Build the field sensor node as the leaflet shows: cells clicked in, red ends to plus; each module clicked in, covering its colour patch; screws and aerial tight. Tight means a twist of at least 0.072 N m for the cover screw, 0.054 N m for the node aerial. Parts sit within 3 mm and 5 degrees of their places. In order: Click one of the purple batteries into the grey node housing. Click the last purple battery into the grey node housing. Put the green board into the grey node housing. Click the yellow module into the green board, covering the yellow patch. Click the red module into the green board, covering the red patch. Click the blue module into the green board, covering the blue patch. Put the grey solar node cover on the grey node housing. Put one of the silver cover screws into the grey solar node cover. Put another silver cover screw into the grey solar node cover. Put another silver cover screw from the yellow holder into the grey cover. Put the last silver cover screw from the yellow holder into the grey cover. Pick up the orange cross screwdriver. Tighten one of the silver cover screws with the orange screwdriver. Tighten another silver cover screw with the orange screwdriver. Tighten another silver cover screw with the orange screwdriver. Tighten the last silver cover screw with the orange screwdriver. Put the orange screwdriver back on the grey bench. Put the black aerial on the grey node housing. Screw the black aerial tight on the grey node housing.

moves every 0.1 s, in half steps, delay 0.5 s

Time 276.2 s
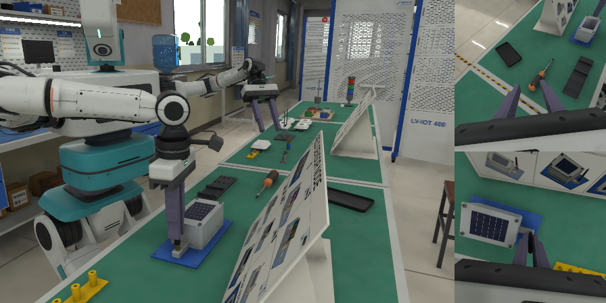C517 R473592405499600500466500406011e401516391 L538564532521577439405500468050e478537626

R503502498499610498500
R503502498499612498500
R503502498499612498500
R503502498499610498500
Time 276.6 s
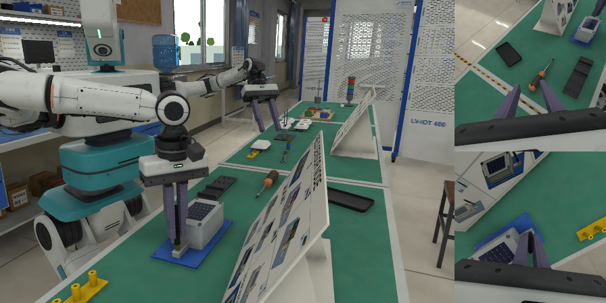C517 R474592406499600500407499463011e401514392 L538564532521577439405500468050e478537626

R500502497500602500500e504480509
R500502497500564500500
hold
hold
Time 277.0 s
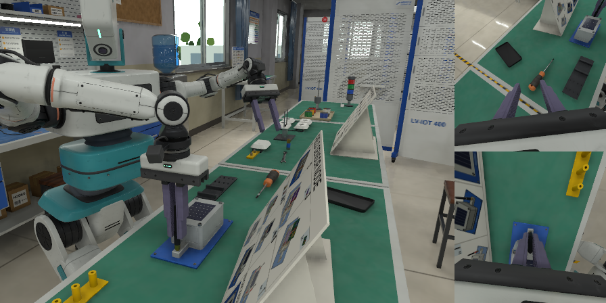C517 R474592406500600500411500546011e401510393 L538564532521577439405500468050e478537626

hold
R502502499498500501515
R502502499498500501507
hold
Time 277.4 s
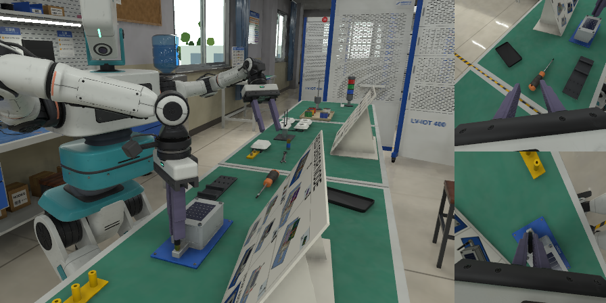C517 R474592405500600500452500588011e402507395 L538564532521577439405500468050e478537626

hold
R500500500500474500500
R500500500500430500500
R499500498500400500500
R500500500500392500500
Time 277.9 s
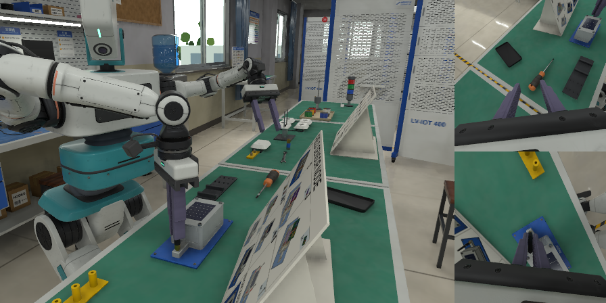C517 R474592405499600500453500588013e402507395 L538564532521577439405500468050e478537626

R500500500500390500500
R500500500500390500500
R500500500500390500500
R500500500500390500500e498508497
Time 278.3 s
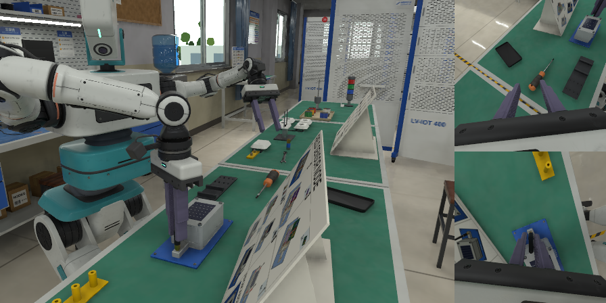C517 R474592405499600500432500573018e402508394 L538564532521577439405500468050e478537626

R500500500500390500500
R500500500500390500500
R500500500500392500500
R500500500500392500500
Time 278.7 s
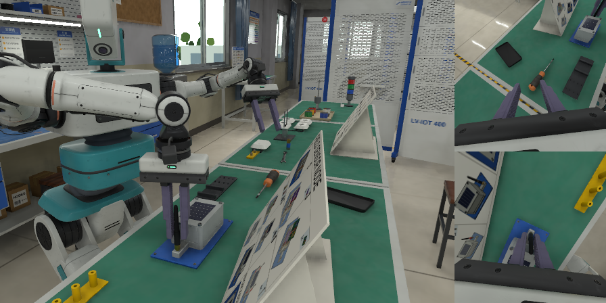C517 R474592405500600500400500498018e401512392 L538564532520577439405500468050e478537626

R501500502500390500500e502506499
R500500500500390500500
R500500500500390500500
R500502500500390500500
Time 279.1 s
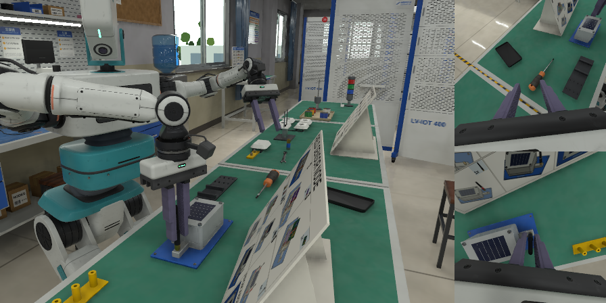C517 R474592405500600500436500423018e401515391 L538564532520577439405500468050e478537626

R500500500500390500500
R500500500498390501500
R500500500498390501500e503504500
R500500500500390500500
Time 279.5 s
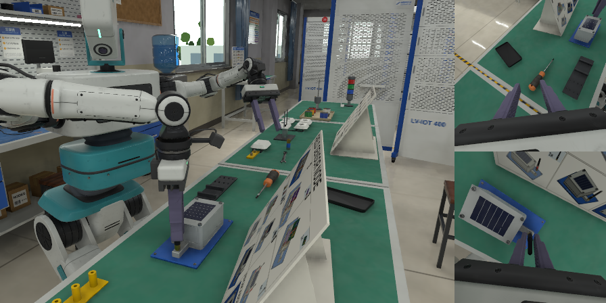C517 R474592405500600500514500401018e401517391 L538564532520577439405500468050e478537626

R500500500500392500500
R500500500500392500500
R500500500500390500500
R500500500498390501500e503502500
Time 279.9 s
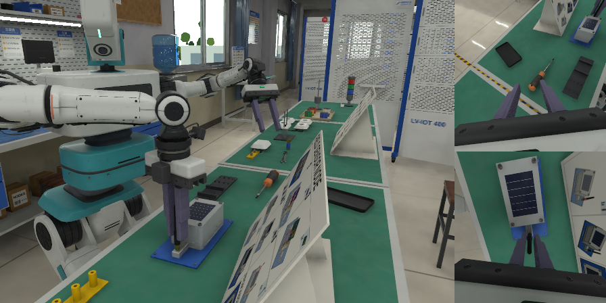C517 R474592405500600500584500446018e401520390 L538564532520577439405500468050e478537626

R500500500498416501482
R500500500500460500500
hold
hold
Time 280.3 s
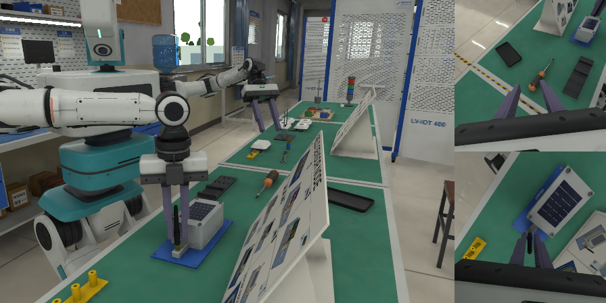C517 R474592405500600500596500526018e401522389 L538564532520577439405500468050e478537626

hold
hold
R501500502500526500500
R501500502500570500500
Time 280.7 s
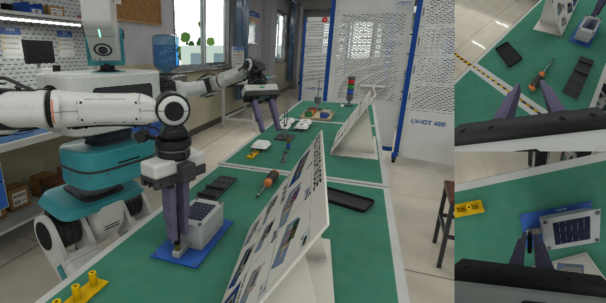C517 R474592405500600500565500576018e401523389 L538564532521577439405500468050e478537626

R501500502500600500500
R501500502500608500500e502490503
R501500502502610499500
R502500503502610499500
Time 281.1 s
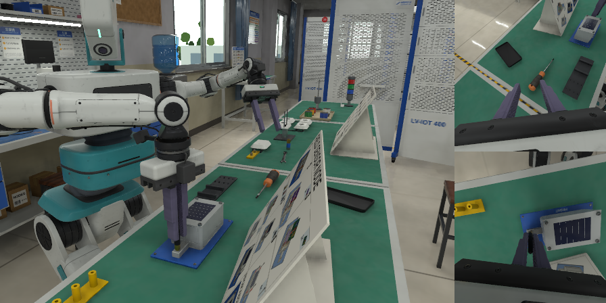C517 R474592405500600500565500576011e400523389 L538564532520577439405500468050e478537626

R502500503502610499500e502488503
R504500502502610499500
R504500502500610497500
R504500502500610497500
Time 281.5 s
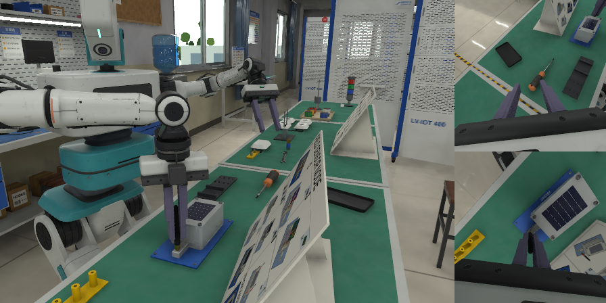C517 R474592405500600499598500520011e401521390 L538564532521577439405500468050e478537626

R506500501500610497500e501486504
R506500501500610497500
R506500501500610497500
R506500501500610497500
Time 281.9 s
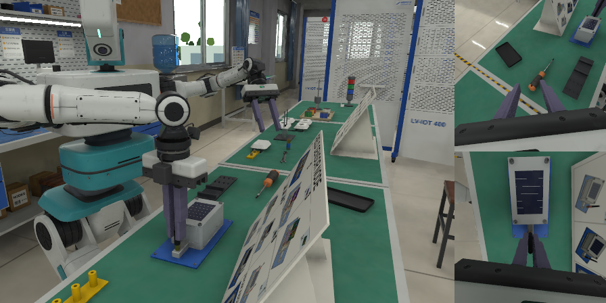C517 R474592405499600500580501440011e401519390 L538564532521577439405500468050e478537626

R507498500499610498500
R506498498499612498500e501484504
R506498498498612497500
R506498498498610497500
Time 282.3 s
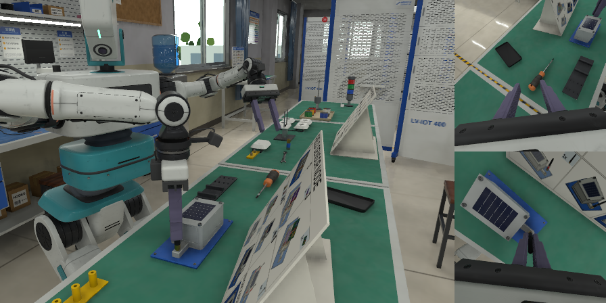C517 R473592405499600500508500400011e401517391 L538564532521577439405500468050e478537626

R505498496499610498500
R505498496499610498500e500482507
R503498498499610498500
R503498498499612498500
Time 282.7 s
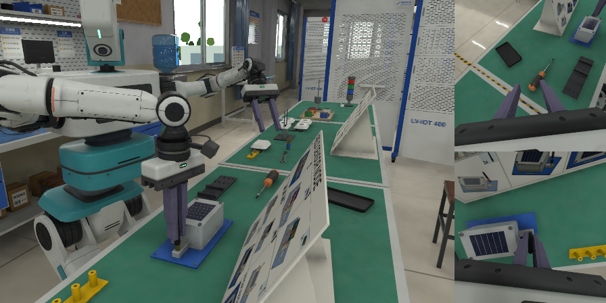C517 R473592406499600500430499429011e401515391 L538564532521577439405500468050e478537626

R502498499500612500500
R503498500500610500500e503480510
R502498499499586498500
R502500499499542498500
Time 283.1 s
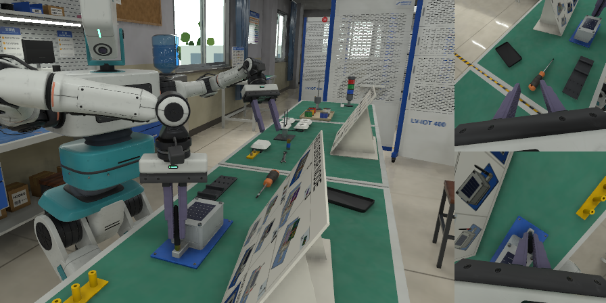C517 R474592406499600500400499505011e401512392 L538564532521577439405500468050e478537626

hold
hold
hold
R502500499500500500514
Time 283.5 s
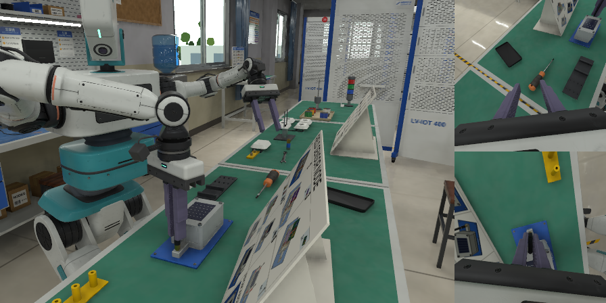C517 R474592405499600500437500578011e402508394 L538564532521577439405500468050e478537626

R502500499500500500511
hold
hold
hold
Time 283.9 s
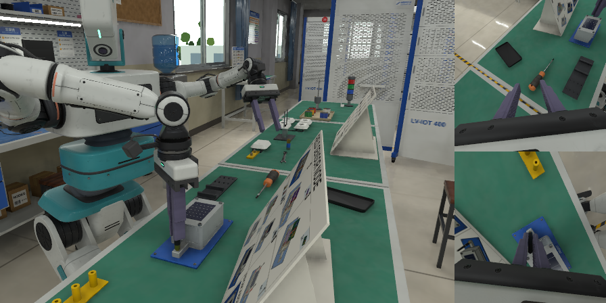C517 R474592405500600500452500588011e402507395 L538564532521577439405500468050e478537626

hold
hold
hold
R500500500500454500500
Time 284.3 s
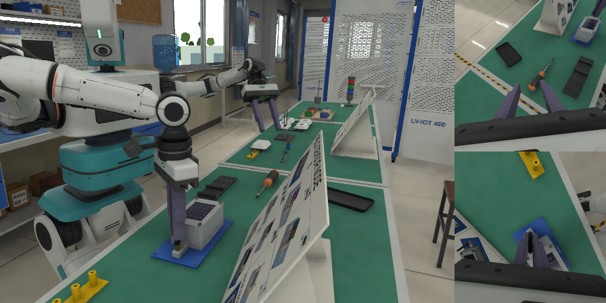C517 R474592405499600500452500588017e402508395 L538564532521577439405500468050e478537626

R500500500500410500500
R498500501500396500500
R499500498500394500500
R500500500500394500500
R500500500500402500478e500506497
R500500500500440500500
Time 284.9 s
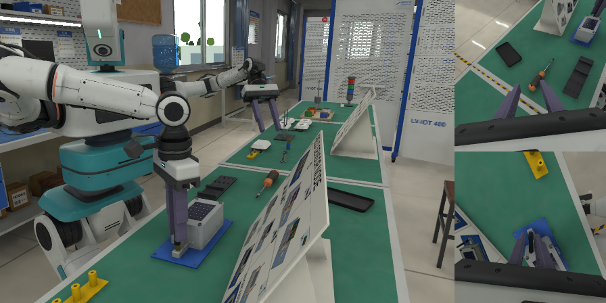C517 R474592405500600500440500580022e402508394 L538564532520577439405500468050e478537626

hold
hold
R503500500500508500500
R503500500500546500500
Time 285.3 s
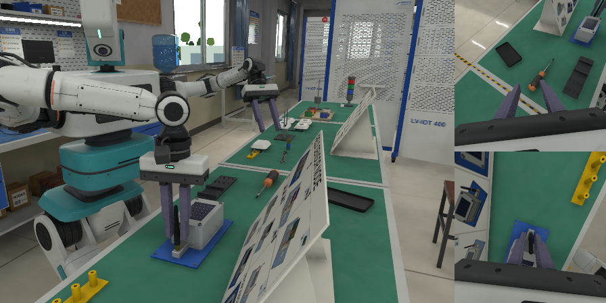C517 R474592405500600500401500512022e401512392 L538564532520577439405500468050e478537626

R503500500499588498500
R503500500499608498500
R504500502502604499500
R503500500502566499500
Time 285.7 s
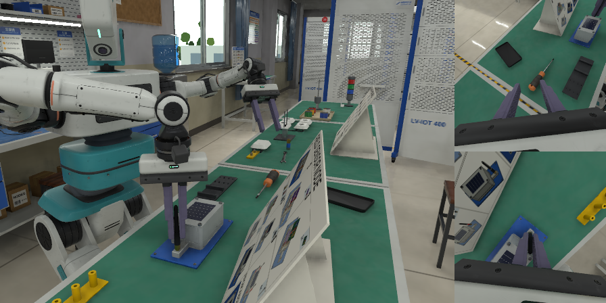C517 R474592405500600500401500485011e401512392 L538564532521577439405500468050e478537626

hold
hold
R503500500499504498500
hold
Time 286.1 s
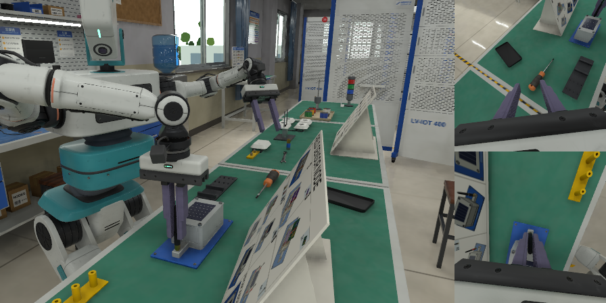C517 R474592405499600499408500539011e401510393 L538564532521577439405500468050e478537626

hold
R503500500500544500500
R503500500500580500500
R502500499500558500500e502488506
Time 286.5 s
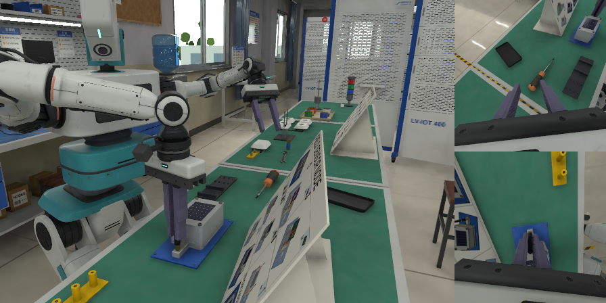C517 R474592405499600500422499563011e401510393 L538564532521577439405500468050e478537626

hold
R500500497499504498500
hold
hold
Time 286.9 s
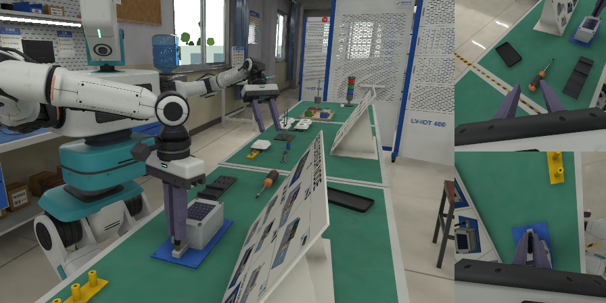C517 R474592405499600500432500573011e402509394 L538564532521577439405500468050e478537626

R502500499500500500514
R502500499500500500511
hold
hold
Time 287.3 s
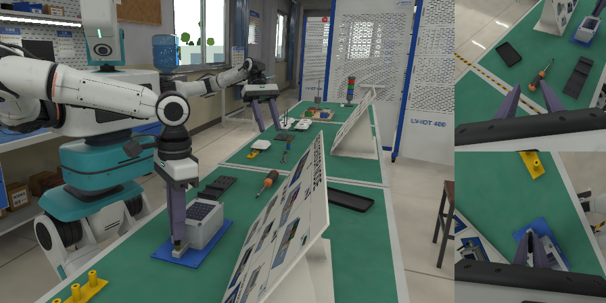C517 R474592405500600500452500588011e402508394 L538564532521577439405500468050e478537626

hold
hold
hold
R498500501500500500507
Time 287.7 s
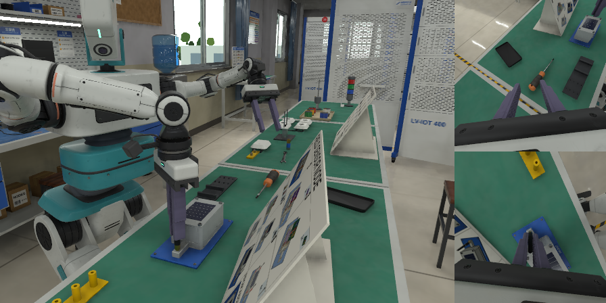C517 R474592405499600500452500588011e402508394 L538564532521577439405500468050e478537626

hold
hold
hold
hold
hold
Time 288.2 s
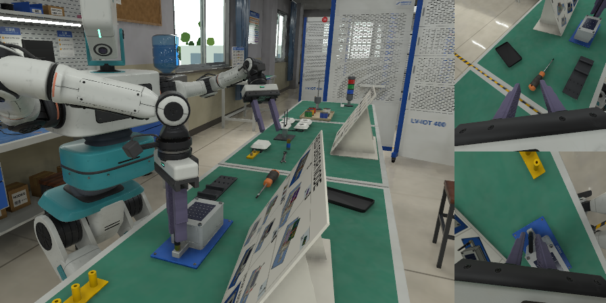C517 R474592405500600500452500588022e402508394 L538564532520577439405500468050e478537626

R500482500
R500462500
R502446499
R499440498
R500438500
R500436500498496501500
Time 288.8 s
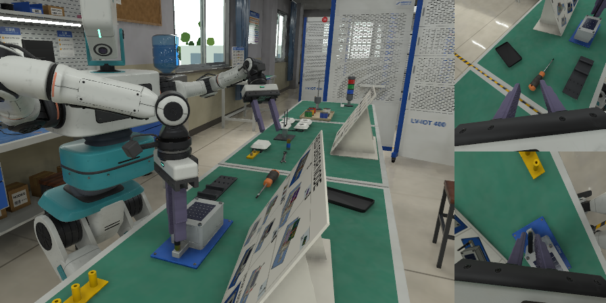C517 R474592405500600500452500588022e402508394 L538564532520577439405500468050e478537626

R496436498495474506500
R490436493491448512528
R482434489488432514500
R474434482484426515500
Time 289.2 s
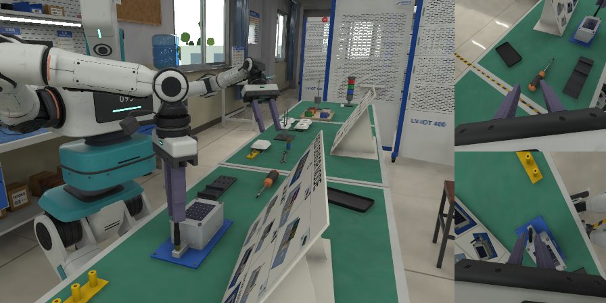C517 R474579405500600500452500588022e400503396 L538564532520577439405500468050e478537626

R470436477481422512500e480468513
R467438477479422509500
R462440473478422507500
R463442471478422504500
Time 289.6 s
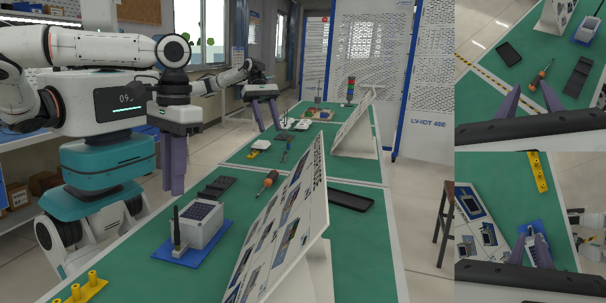C517 R472565404495600495430500572024e401499399 L538564532521577439405500468050e478537626

R463446471479422499500
R462448473479422496500
R459450473480424493500
R459452473481424492500e391534475
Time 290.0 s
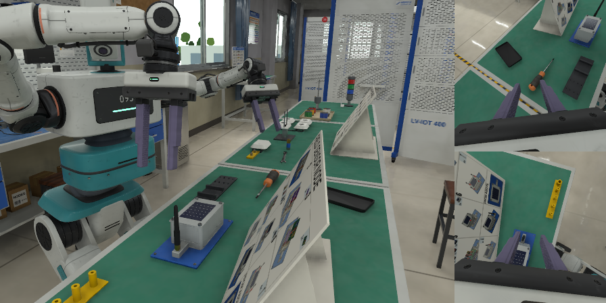C517 R466550399496597476402501519050e396492401 L538564532520577439405500468050e478537626

R458456474482422489500e387552478
R456460478485422487500e388572482
R452470476488422484500e392588490
R451478479491424482500
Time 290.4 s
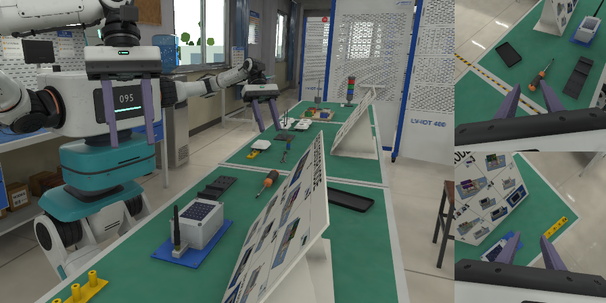C517 R457538393517592464408501460050e378492396 L538564532520577439405500468050e478537626

R462498486493438485500
R480516493496454488500
R493514498498474494500
hold
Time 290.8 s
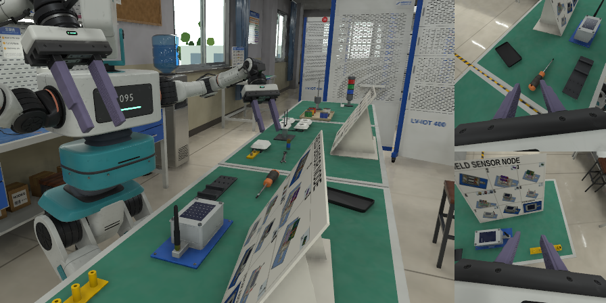C517 R447529388547584472448500415050e353504391 L538564532520577439405500468050e478537626

hold
hold
hold
hold
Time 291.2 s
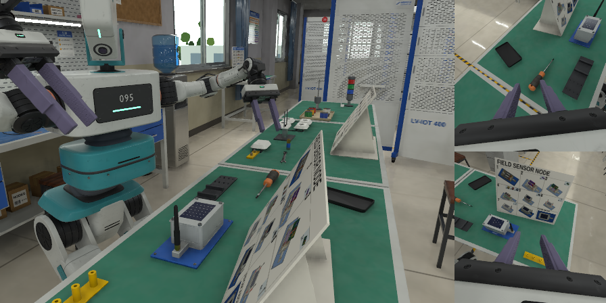C517 R440529385564576492487500401050e337521392 L538564532520577439405500468050e478537626

hold
hold
hold
hold
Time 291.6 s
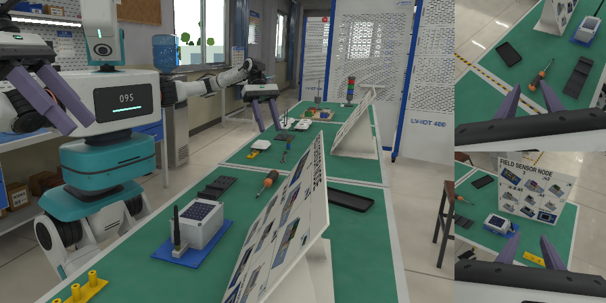C517 R440529385564576493489500401050e336522392 L538564532521577439405500468050e478537626

hold
hold
hold
hold
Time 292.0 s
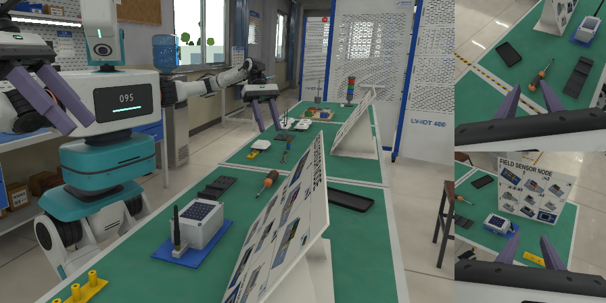C517 R440529385564577493489500401050e336522392 L538564532520577439405500468050e478537626

hold
hold
hold
hold
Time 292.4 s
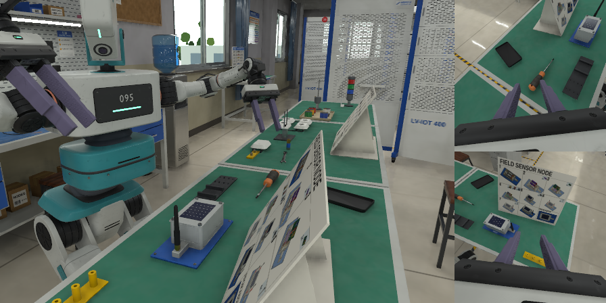C517 R440529385564577493489500401050e336522392 L538564532520577439405500468050e478537626

done
